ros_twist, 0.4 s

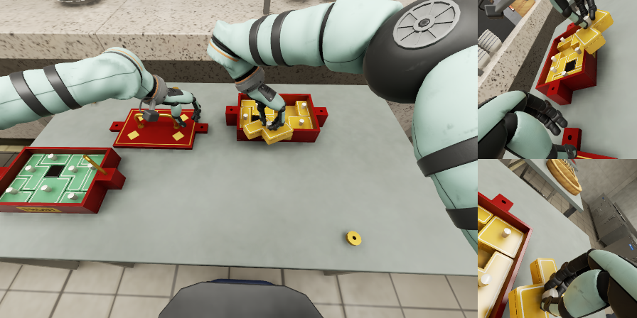R 557 -55 112, -1 1 -100, -39 -92 0, 7, tips 13 30 105, 20 49 106, 5 49 105. L 580 161 92, 0 0 -100, -70 72 0, 22, tips 12 -22 105, 20 -57 106, 5 -57 105. Base. Camera 203 5 472, 56 3 -83, 4 -100 -1

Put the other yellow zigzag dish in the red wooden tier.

right_twist: {linear: {x: 0.177, y: -0.098, z: -0.013}, angular: {x: 0.00, y: -0.02, z: 1.45}}
right_gripper: {position: 0.000}
right_thumb: {thumb_x: 0.000, thumb_y: 0.000, thumb_z: 0.000}
right_index: {index_x: 0.000, index_y: 0.000, index_z: 0.000}
right_middle: {middle_x: 0.000, middle_y: 0.000, middle_z: 0.000}
left_twist: {linear: {x: 0.000, y: 0.000, z: 0.000}, angular: {x: 0.00, y: 0.00, z: 0.00}}
left_gripper: {position: 0.022}
left_thumb: {thumb_x: 0.000, thumb_y: 0.000, thumb_z: 0.000}
left_index: {index_x: 0.000, index_y: 0.000, index_z: 0.000}
left_middle: {middle_x: 0.000, middle_y: 0.000, middle_z: 0.000}
cmd_vel: {linear: {x: 0.000, y: 0.000}, angular: {z: 0.000}}
